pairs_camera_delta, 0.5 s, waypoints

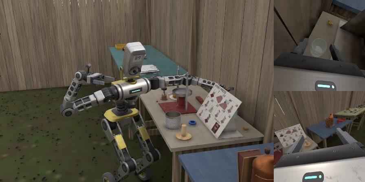R -184 -63 1704, 90 19 -40, -44 24 -87, 110. L 766 137 2140, 31 78 -55, -93 14 -33, 74. Base. Camera 946, -3 -94 -33

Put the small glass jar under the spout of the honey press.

R: position x=+0 y=+0 z=+0 | L: position x=+5 y=+28 z=-4 rotation rx=+0.9 ry=+0.1 rz=+0.3 | base forward=+0 left=+0 turn_left=+0.0
